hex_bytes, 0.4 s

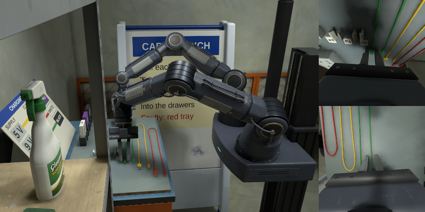R -163 603 1204, 6 91 -41, -99 0 -15, 16. L -132 602 926, 4 89 -45, 99 0 11, 16. Base. Camera 630, 0 38 92, 100 0 0

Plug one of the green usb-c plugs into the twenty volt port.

800800800800800800FFF800800800800800800FF3800800800
